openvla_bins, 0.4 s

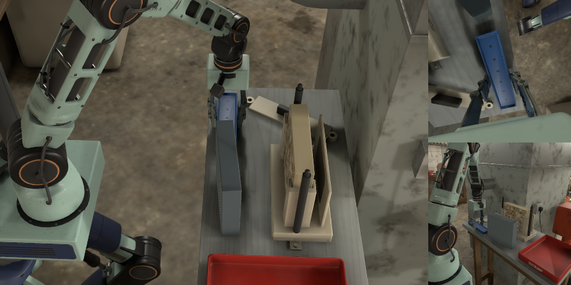R 32 -59 1403, 0 66 75, -100 -3 3, 49. Base. Camera 1032, 0 -67 -74

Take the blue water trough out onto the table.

128 130 129 127 128 128 129 128 128 128
